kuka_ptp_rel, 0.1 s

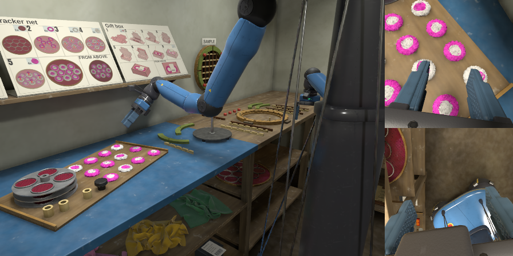R joints -3 24 85 0 -108 28, 572 -187 857, 0 0 -100, -42 -91 0, 94. L joints 45 24 81 -43 -89 -120, 357 706 904, -34 63 -70, 92 38 -10, 50. Torso joints 670. Base. Camera -789 405 1233, 95 1 -30, 0 -100 -1

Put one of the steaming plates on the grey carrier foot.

L: PTP_REL {A1 2.81, A2 0.48, A3 -1.19, A4 0.95, A5 1.10, A6 -0.99}
